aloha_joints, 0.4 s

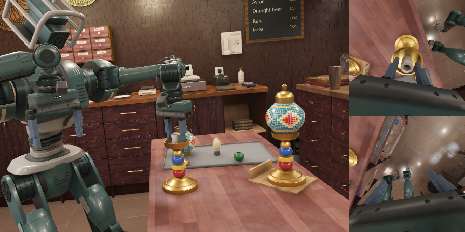R joints 100 51 -83 114 -78 101 -115, 402 -200 248, 0 0 -100, 0 -100 0, 110. L joints 95 32 -93 88 -86 91 -31, 506 145 171, -1 1 -100, -100 -6 1, 41. Torso joints 381. Base. Camera 1161 -618 430, -64 75 -18, 77 64 -8
[1.661, 0.567, -1.627, 1.540, -1.497, 1.581, -0.539, 0.38, 1.754, 0.887, -1.456, 1.986, -1.358, 1.756, -2.015, 1.00, 0.381, 0.000, 0.000, 0.000]

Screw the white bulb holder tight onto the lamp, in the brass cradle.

[1.665, 0.568, -1.631, 1.545, -1.496, 1.575, 0.383, 0.38, 1.755, 0.887, -1.456, 1.986, -1.358, 1.757, -2.015, 1.00, 0.382, 0.000, 0.000, 0.000]
